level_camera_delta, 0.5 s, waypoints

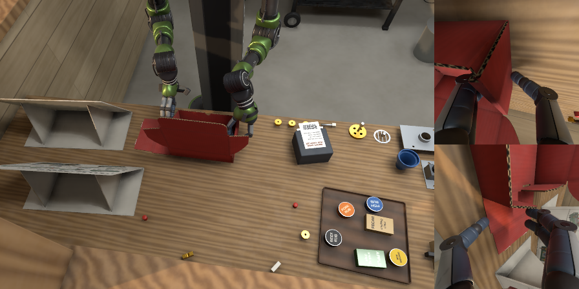R -242 1014 734, -11 74 -66, -12 -67 -73, 61, tips 0 -39 145, 12 40 147, -12 39 146. L 30 1024 630, -31 87 -39, 93 18 -33, 13, tips 0 16 146, 12 -15 147, -12 -15 146. Base. Camera 1057, -4 86 51, 100 4 0

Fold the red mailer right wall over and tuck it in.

R559500490500500500499t500499500i500497500m500500500 L500501500500500500487t500491498i500509498m500507499
